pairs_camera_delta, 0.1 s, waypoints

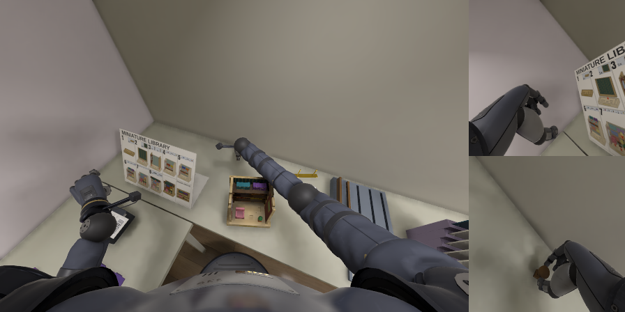R 22 -5 870, 0 61 79, 3 -79 61, 14, tips 15 25 124, 15 66 126, 6 43 74, -10 40 66, -21 39 60. L -477 91 566, -45 1 89, 45 86 22, 28, tips 14 -18 124, 15 -76 126, 6 -44 74, -10 -40 66, -21 -39 60. Base. Head 0 52. Camera 722, 0 -61 -79

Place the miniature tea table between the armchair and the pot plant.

R: position x=+0 y=+0 z=+0 rotation rx=+0.2 ry=+0.6 rz=-0.2 grip=-3 thumb thumb_x=+0 thumb_y=+1 thumb_z=+0 index index_x=+0 index_y=-3 index_z=+0 middle middle_x=+1 middle_y=+0 middle_z=-1 ring ring_x=+0 ring_y=+0 ring_z=+0 little little_x=-1 little_y=+1 little_z=-1 | L: position x=-1 y=-1 z=+0 rotation rx=+0.2 ry=+0.4 rz=+0.2 grip=-1 thumb thumb_x=+0 thumb_y=+0 thumb_z=+0 index index_x=+0 index_y=+0 index_z=+0 middle middle_x=+0 middle_y=+0 middle_z=+0 ring ring_x=+0 ring_y=+0 ring_z=+0 little little_x=+0 little_y=-1 little_z=-1 | base forward=+0 left=+0 turn_left=+0.0
